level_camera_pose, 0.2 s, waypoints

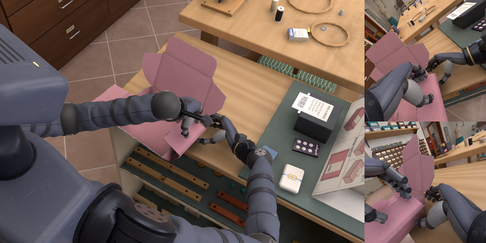R 84 959 728, -88 42 24, 19 -16 97, 61, tips 15 8 125, 21 85 125, 4 85 125, -13 85 121, -27 87 109. L 49 898 689, 5 100 -1, -44 1 -90, 47, tips 15 -16 124, 21 -78 125, 4 -77 125, -13 -78 121, -28 -80 109. Base. Camera 1800, 2 78 62, 100 -3 0
R521740432412542524519484597061t500500500i500500500m500500500r500500500l500500500 L512724422505600499456501410047t500500500i500500500m500500500r500500500l500500500 B500500500

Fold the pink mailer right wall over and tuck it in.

R521740432412542523518484597061m500499500 L508722421508600502455506411047
